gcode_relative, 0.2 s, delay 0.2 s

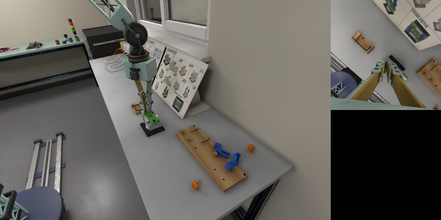R 885 -112 99, -1 1 -100, 61 -80 -1, 7. Base. Camera 696 -780 557, 32 75 -58, 89 -45 -8

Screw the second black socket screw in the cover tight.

G91 G1 X0.3 Y-3.8 Z0.0 A-0.2 B0.1 C-17.8 S0.0
